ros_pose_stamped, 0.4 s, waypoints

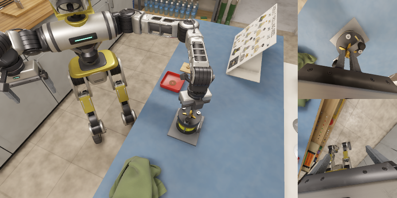R 344 -211 309, 0 0 -100, 0 -100 0, 110. L 530 329 154, 0 0 -100, 14 99 0, 15. Base. Camera 862 25 793, -57 21 -79, 36 93 -2
right_pose: {position: {x: 0.3438, y: -0.2111, z: 0.3088}, orientation: {x: -1.000, y: 0.000, z: 0.000, w: 0.000}}
right_gripper: {position: 0.1100}
left_pose: {position: {x: 0.5295, y: 0.3290, z: 0.1537}, orientation: {x: -0.072, y: -0.997, z: 0.001, w: 0.001}}
left_gripper: {position: 0.0149}
base: {forward: 0.0000, left: 0.0000, turn_left: 0.000}

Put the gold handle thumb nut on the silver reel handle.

right_pose: {position: {x: 0.3437, y: -0.2111, z: 0.3089}, orientation: {x: -1.000, y: 0.000, z: 0.000, w: 0.000}}
left_pose: {position: {x: 0.5304, y: 0.3289, z: 0.1557}, orientation: {x: -0.073, y: -0.997, z: 0.001, w: 0.001}}
left_gripper: {position: 0.0299}
base: {forward: 0.0001, left: -0.0001, turn_left: 0.000}
